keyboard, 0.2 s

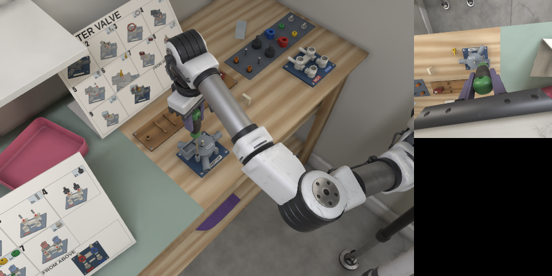R -32 710 512, 4 100 -3, -59 0 -80, 31. Base. Camera 931, 0 84 55, 100 0 0

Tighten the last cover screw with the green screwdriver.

> r3 s1 q17 x10
